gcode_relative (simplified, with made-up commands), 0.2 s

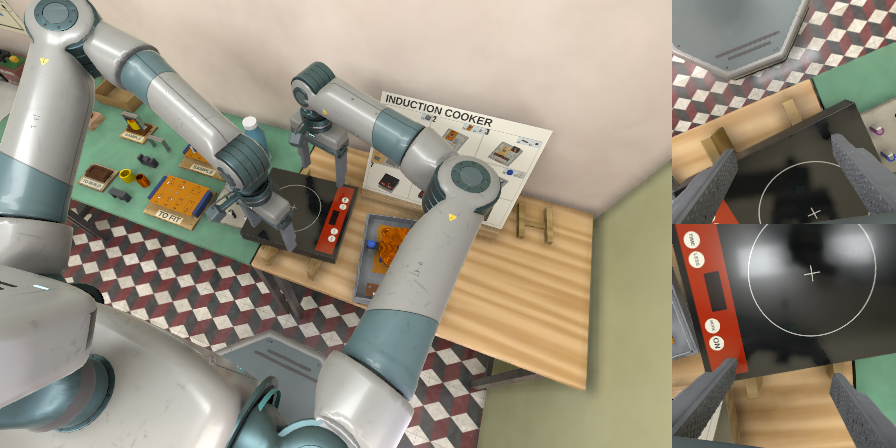R 618 18 128, -2 0 -100, 21 98 -1, 100. L 413 53 128, 0 0 -100, 22 98 0, 100. Base. Camera 146 -251 828, 43 22 -87, 40 -92 -3

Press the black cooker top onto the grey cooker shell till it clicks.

T1 G91 G1 X10.2 Y13.4 Z-5.6 A0.3 B0.1 C8.0 S99.8
T2 G91 G1 X-10.2 Y-13.8 Z-5.9 A-0.2 B-0.3 C8.3 S100.4
